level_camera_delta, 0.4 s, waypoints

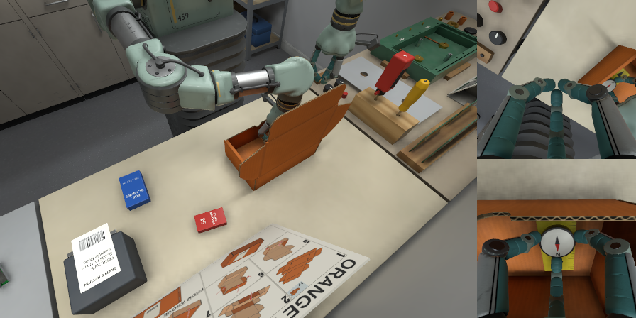R 128 554 428, 0 100 0, 100 0 5, 46, tips 0 -33 147, 31 18 147, -21 12 146. L 253 423 568, 0 100 0, 24 0 -97, 6, tips 0 11 147, 9 -5 147, -9 -5 147. Base. Camera 578, 1 84 55, 100 -1 0

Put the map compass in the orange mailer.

R500502500500500500511t500495500i504502500m494503500 L500500500500500500501t500500500i499500500m501500500 B500500500
